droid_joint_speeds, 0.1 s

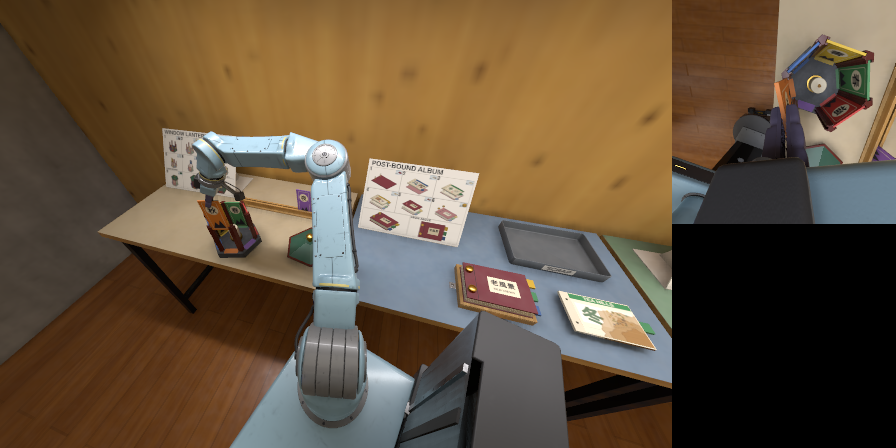R joints -117 -61 -97 87 -76 73 -32, 637 -177 267, 35 22 -91, 52 -85 0, 3. Torso joints 586. Camera -18 115 738, 37 -62 -69, -86 -52 0

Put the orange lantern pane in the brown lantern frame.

[0.00, -0.23, -0.19, 0.23, -0.18, -0.37, 0.27, 1.00, 0.000]
